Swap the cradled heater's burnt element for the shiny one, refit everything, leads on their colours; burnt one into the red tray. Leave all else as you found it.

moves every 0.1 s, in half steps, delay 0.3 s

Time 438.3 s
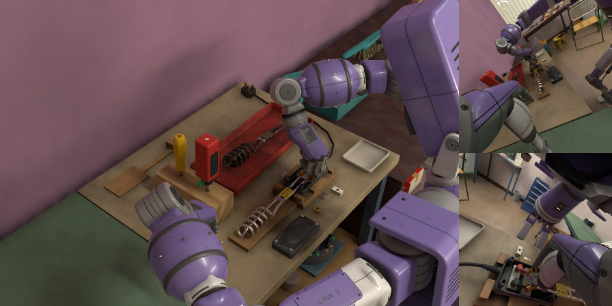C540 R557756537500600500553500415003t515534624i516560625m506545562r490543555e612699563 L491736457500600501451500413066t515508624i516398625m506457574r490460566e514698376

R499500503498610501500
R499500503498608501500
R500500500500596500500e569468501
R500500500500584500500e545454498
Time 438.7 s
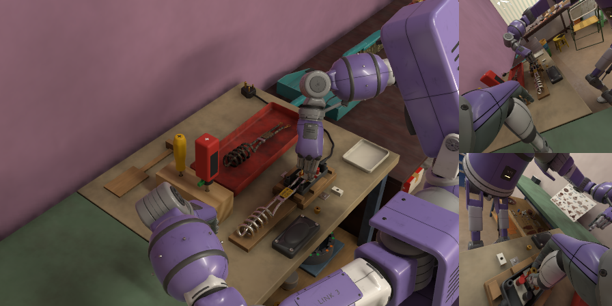C540 R557756538500600500475501403003t514534624i516560625m506545562r490543555e631698569 L491736457500600501451500413066t515508624i516398625m506457574r490460566e514698376

R502500499500576500500
R503500498500572500500
R503500498500570500500e514506500 Le501500502
R502500499498566501500e507534503 Le501500502
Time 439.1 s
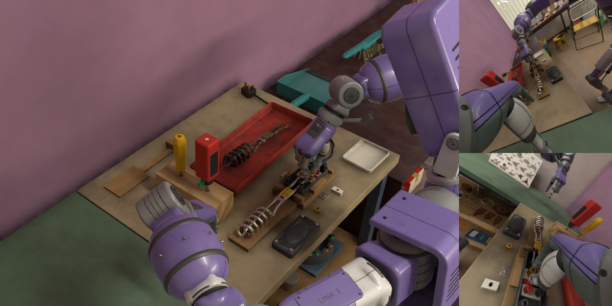C540 R557756538500600500417500444002t514535624i516559625m506545562r490543555e645692570 L491736457500600501451500413066t515508624i516398625m506457574r490460566e514698376

R498500501498544501500
Rt504508498i501493498
hold
Rt504505499i501496499m500500501r500500501
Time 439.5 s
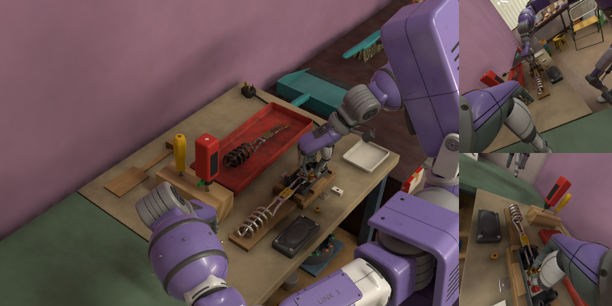C540 R557756538500600500400500493002t513535624i516560625m506545562r490543555e649692570 L491736457500600501451500413066t515508624i516398625m506457574r490460566e514699376

R499500498502498499500t502503499i500498499
R501500497502486499500t501501500i500499500
R502500499500468500500t499500500i499500500m500500499r500500499
R500500500500446500500t500499500i500501500m500500499r500500499
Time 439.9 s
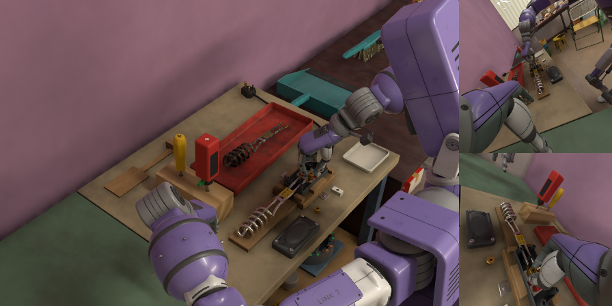C540 R557756538499600499400499499002t514534624i516559625m506545562r490543555e649693570 L491736457500600501451500413066t515508624i516398625m506457574r490460566e514699376

R500500500500432500500t500498500i500501500
R498500501500424500500t500497500i500502500e482526503
R500500500500416500500
R500500500500410500500
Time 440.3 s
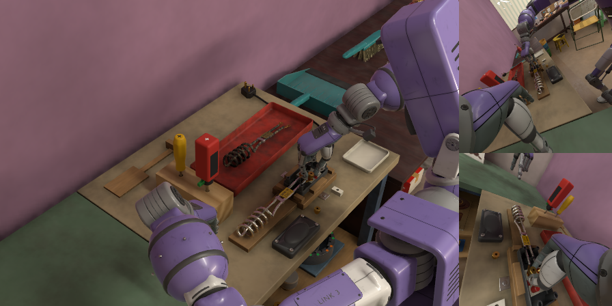C540 R557756538500600500403500476004t513533624i515561625m507545562r490543555e649692570 L491736457500600501451500413066t515508624i516398625m506457574r490460566e514699376

R499500498499404503500m500500501r500500501
R499500498498402501500t499498500
R499500498500400500500t500499500m500499504r500499503e413510490
R499500498503402501500t501499500m500500504r500498505
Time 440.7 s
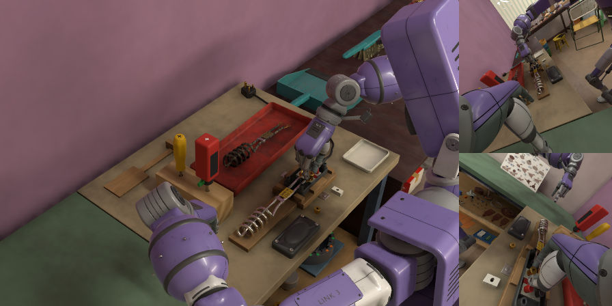C540 R557756538500600500434501425007t514532624i515563625m507545562r490543555e642698570 L491736457500600501451500413066t515508624i516398625m506457574r490460566e514699376

R499500498501398502500i500501500m500498505r500497507e409498478
R500502500501398502500m500500506r500498506e409488473
R500502500503398501500t501499500r500499505
R502500499504400499500m500501504e427488468
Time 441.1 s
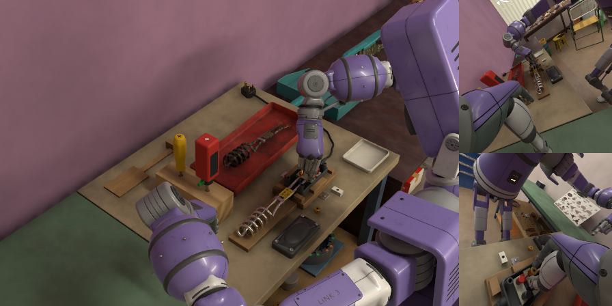C540 R557756538500600500501500400008t513530624i515563626m507544565r490542558e625701568 L491736457500600500451500413066t515508624i516398625m506457574r490460566e514699376

R500500500503400501500e433462466
R500500500503398501500m500500502e440444466
R500502500503400501500m500500502e458452471
R501500502503410501500e469460476
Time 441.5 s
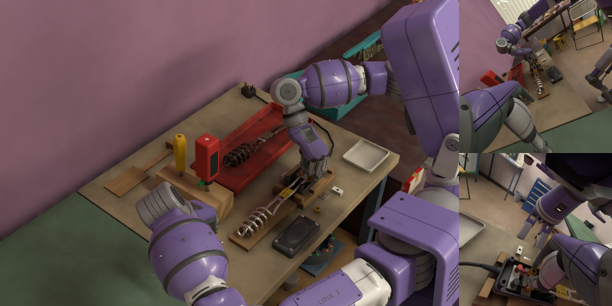C540 R557756537499600499569500428010t515529624i515565626m507544571r490540565e608700562 L491736457500600501451500413066t515508624i516398625m506457574r490460566e514699376

R501498502503444501500
hold
hold
hold
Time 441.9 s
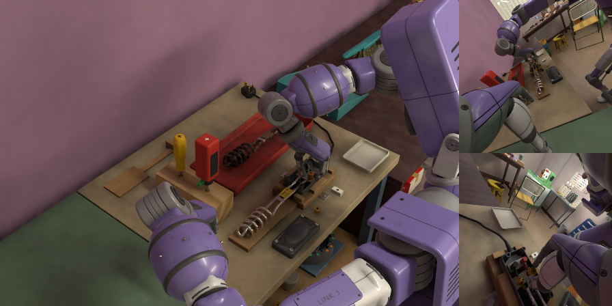C540 R557756537500600500600500492010t515529624i515566626m507544573r490540566e598689555 L491736457500600501451500413066t515508624i516398625m506457574r490460566e514699376

R497502499t500502500i500497499
R496502501500502500500t500504500
R496502501500508500500i500497499
R498500501500514500500t500503500i501498499
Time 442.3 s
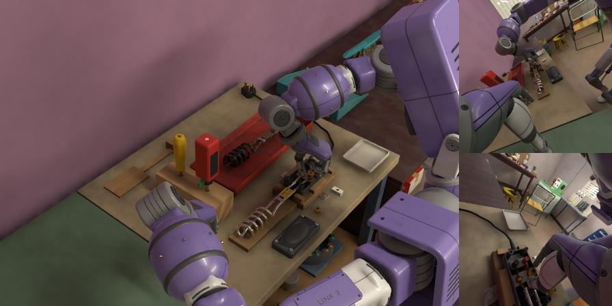C540 R557756537500600500600500500011t515529624i515567626m507544574r490540566e598689554 L491736457500600501451500413066t515508624i516398625m506457574r490460566e514699376

R498500501500524500500t500503500
R498500501500538500500t500503500i500499500
R500500500498570501500t500503500i500499500e520506515
R501500502500596500500t500504500i500501500
